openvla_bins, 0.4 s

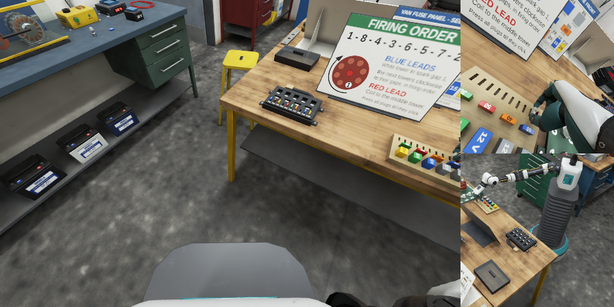R 754 1 590, 1 58 81, 58 -67 48, 6, tips 15 33 124, 15 61 126, 7 45 64, -10 42 56, -22 41 51. Base. Camera 531, 0 -59 -81

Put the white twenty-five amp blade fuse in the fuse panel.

115 106 109 128 128 128 0 128 128 128 128 128 128 128 128 128 127 129 127 128 128 128 128 128 128
